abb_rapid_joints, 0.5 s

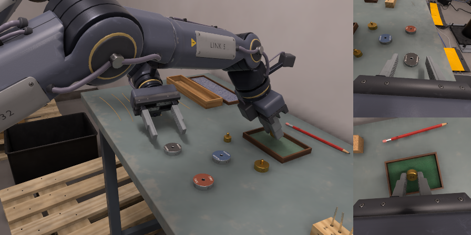R joints -15 73 2 37 -37 48 30, 774 -43 40, 52 0 -85, -1 -100 0, 23. L joints 10 53 5 82 46 60 54, 550 46 39, 0 -89 -45, -100 0 0, 59. Torso joints 447. Camera 316 -532 374, 36 82 -44, 92 -40 1
T_ROB_R: MoveAbsJ [-15.2,72.6,1.8,37.0,-37.0,48.3,29.6], vmax, fine, tool0;
T_ROB_R: g_MoveTo 22.5;
T_ROB_L: MoveAbsJ [9.7,53.4,5.3,82.0,46.1,60.2,54.1], vmax, fine, tool0;
T_ROB_L: g_MoveTo 59.0;
Set_torso [447.1];

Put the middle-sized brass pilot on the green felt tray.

T_ROB_R: MoveAbsJ [-14.7,74.0,1.3,37.3,-37.2,46.5,30.1], vmax, fine, tool0;
T_ROB_R: g_MoveTo 41.5;
T_ROB_L: MoveAbsJ [12.7,46.6,3.5,79.9,43.2,69.5,58.0], vmax, fine, tool0;
